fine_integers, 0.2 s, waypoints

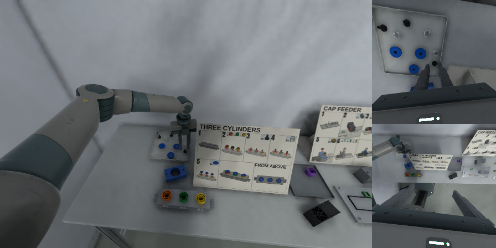R 488 -190 704, 0 0 -100, 0 -100 0, 128. L 674 145 46, -8 -4 -100, 38 -92 0, 28. Base. Camera 139 18 700, 73 16 -66, 22 -98 0
48780,-19012,70448,31415,3,-31,12800,67382,14465,4609,30603,6080,-1347,2791,0,0,0

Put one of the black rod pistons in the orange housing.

48784,-19002,70451,31416,2,-22,12800,67482,14547,3596,30605,6075,-1322,2791,-3,17,1
